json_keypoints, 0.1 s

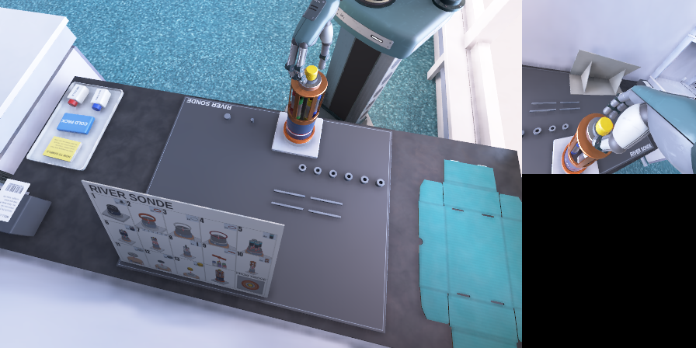R 462 108 297, 3 25 -97, 99 -12 0, 45, tips 15 17 124, 24 77 125, 7 77 125. Base. Camera 823 347 732, -23 -28 -93, -74 68 -2
{"arm": {"points": [458.1, 78.8, 413.6, 429.2, 112.2, 297.4, 493.8, 104.5, 297.3], "thumb": [15.2, 16.9, 124.3], "index": [24.0, 76.7, 125.0], "middle": [6.9, 77.1, 125.0]}, "base": [0.0, 0.0, 0.000]}

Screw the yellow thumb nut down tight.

{"arm": {"points": [461.0, 86.0, 415.8, 429.4, 110.2, 298.1, 494.0, 107.5, 298.0], "thumb": [15.4, 16.6, 124.3], "index": [23.6, 76.5, 125.0], "middle": [6.8, 76.8, 125.0]}}
